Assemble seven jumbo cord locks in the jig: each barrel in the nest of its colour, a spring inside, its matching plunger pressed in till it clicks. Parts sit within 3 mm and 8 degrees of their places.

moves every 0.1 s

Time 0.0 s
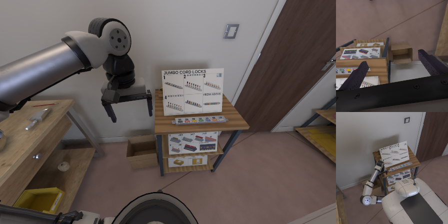C541 R468568321500600500403500476110e414535255

hold
R500498500
R500493500e500493500
R500485500e500485500
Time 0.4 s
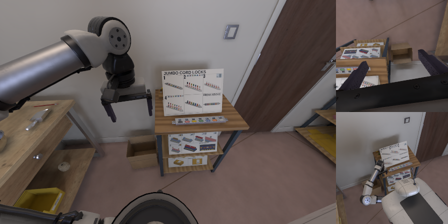C541 R468568321500600500403500476110e414535254

R500478500e500479500
R500474500e501477501
R500474500e501477501
R500478500e500478500
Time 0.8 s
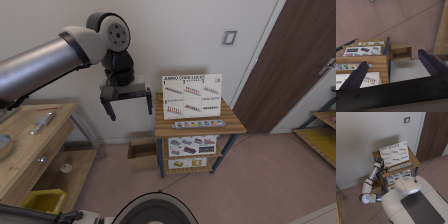C541 R468566321500600500403500476110e414535255

R500479500e500478500
R500479500e500478500
R500478500e500478500
R500479500e500478500
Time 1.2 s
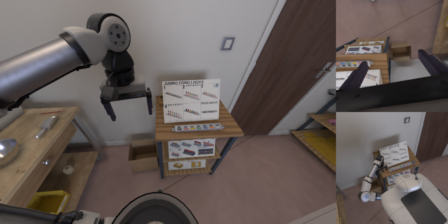C541 R468566321500600500403500476110e414535255

R500479500e500478500
R500479500e500479500
R500481500e500480500
R500486500e499482499
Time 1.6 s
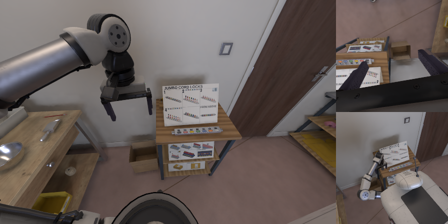C541 R468567321500600500403500476110e414535255

hold
hold
hold
hold
hold
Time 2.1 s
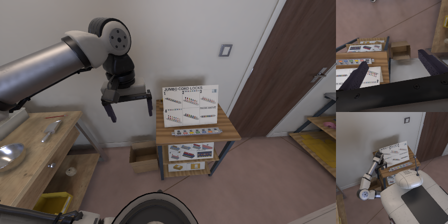C541 R468568321500600500403500476110e414534254

hold
Re496508506
Re494513511
hold
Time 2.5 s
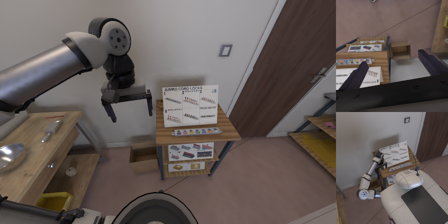C541 R468568321500600500403500476110e413537257

hold
R500500499
hold
hold
hold
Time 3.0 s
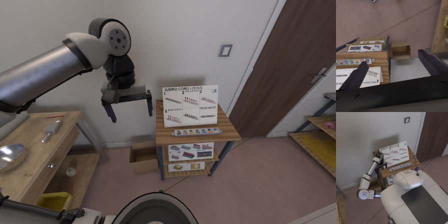C541 R468568321500600500403500476110e413538257

B501502498
B503505493
B505509486
B507514479
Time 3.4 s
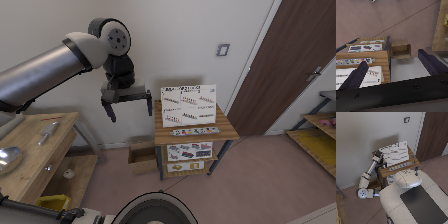C541 R468568321500600500403500476110e412538257

B509518473
B512522467
B514526461
B516529456
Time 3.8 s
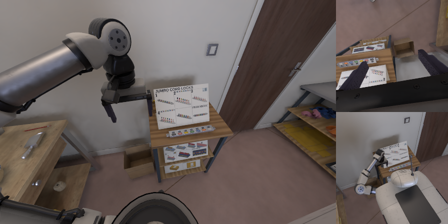C541 R468568321500600500403500476110e412538257

B518532452
B520535448
B521538443
B522539440
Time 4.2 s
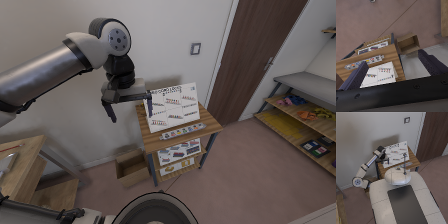C541 R468568321500600500403500476110e413538254

B524541437
B525542436
B525543434
B525543433
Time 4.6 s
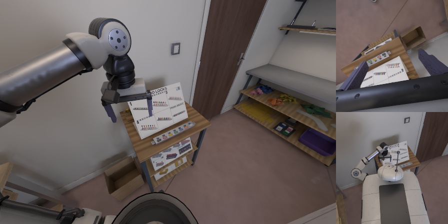C541 R468568321500600500403500476110e414538254

B525544433
B525544434
B525543435
B524541437
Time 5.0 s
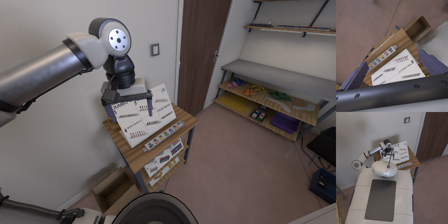C541 R468568321500600500403500476110e414538254

B523539440
B521538443
B520536446
B518533450
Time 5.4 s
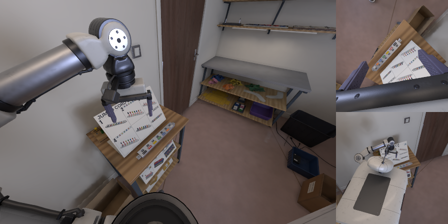C541 R468568321500600500403500476110e414538255

B517529455
B515526460
B512523466
B510519471
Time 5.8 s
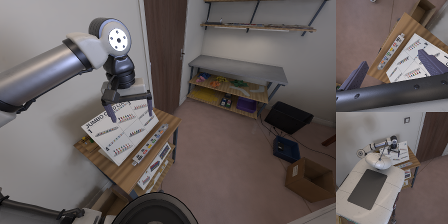C541 R468568321500600500403500476110e413538256

B508515477
B506511484
B503506491
hold
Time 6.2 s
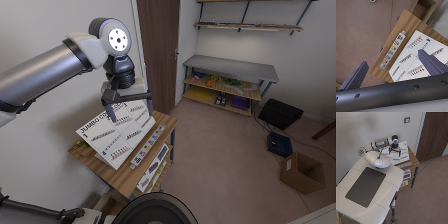C541 R468568321500600500403500476110e413538257

hold
hold
hold
hold
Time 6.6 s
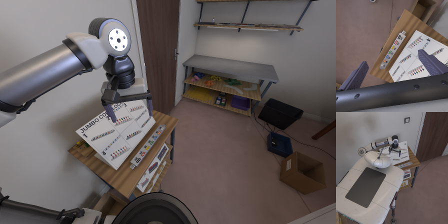C541 R468568321500600500403500476110e413538257

B501503500
B504508500
B508516500
B511524499
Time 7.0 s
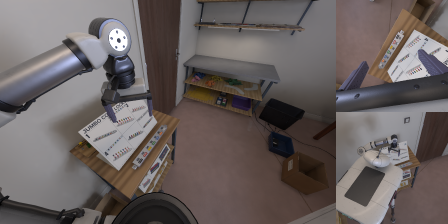C541 R468568321500600500403500476110e414538257

B514531499
B516536499
B517539500
B518540499
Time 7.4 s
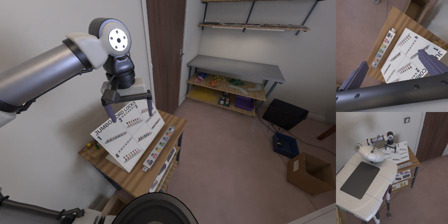C541 R468568321500600500403500476110e415538257

B518539499
B517537499
B515533500
B512528500
